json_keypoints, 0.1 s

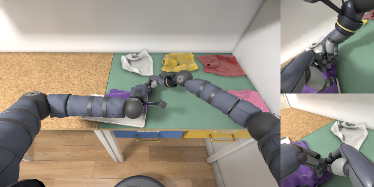R 583 17 835, -28 53 -80, 89 46 0, 0, tips 14 44 125, 22 54 127, 4 53 127, -13 47 122, -27 49 109. L 531 14 849, 31 -16 -94, -95 -7 -30, 25, tips 15 -26 124, 21 -67 125, 4 -67 125, -12 -67 122, -28 -70 109. Base. Head 5 52. Camera 125 6 1401, 61 5 -79, 9 -100 0
{"right": {"points": [616.4, -46.9, 931.3, 574.1, 12.1, 835.2, 591.8, 21.3, 835.1], "thumb": [13.7, 43.7, 125.3], "index": [21.6, 54.1, 126.7], "middle": [4.2, 53.0, 126.8], "ring": [-12.8, 46.7, 121.8], "little": [-27.4, 49.2, 109.0]}, "left": {"points": [494.6, 33.3, 961.8, 509.9, 12.8, 842.4, 553.1, 16.0, 856.0], "thumb": [15.0, -26.5, 124.3], "index": [21.0, -67.0, 125.3], "middle": [3.9, -66.8, 125.0], "ring": [-12.3, -67.2, 122.1], "little": [-27.7, -69.8, 109.3]}, "base": [0.0, 0.0, 0.000], "head": [0.086, 0.906]}

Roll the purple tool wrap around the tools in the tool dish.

{"right": {"points": [616.4, -46.9, 931.3, 574.0, 12.0, 835.2, 591.8, 21.2, 835.2], "thumb": [17.4, 68.8, 115.2], "index": [19.9, 36.7, 120.1], "middle": [4.7, 44.8, 122.8]}, "left": {"points": [498.1, 36.8, 976.7, 508.7, 18.1, 856.3, 554.8, 21.3, 869.4], "thumb": [15.1, -25.0, 124.2], "index": [21.0, -68.3, 125.3], "middle": [3.9, -68.1, 125.0], "ring": [-12.3, -68.4, 122.1], "little": [-27.7, -71.0, 109.3]}}
